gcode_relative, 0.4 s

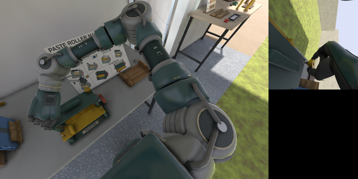R 393 156 170, 10 70 -71, -98 20 6, 10, tips 14 30 124, 15 65 125, 6 45 63, -10 43 56, -22 41 51. Base. Head -39 57. Camera 106 -46 547, 42 -35 -84, -63 -77 0

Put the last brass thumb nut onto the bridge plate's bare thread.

G91 G1 X-0.3 Y0.6 Z-4.5 A0.0 B0.0 C0.0 S0.0
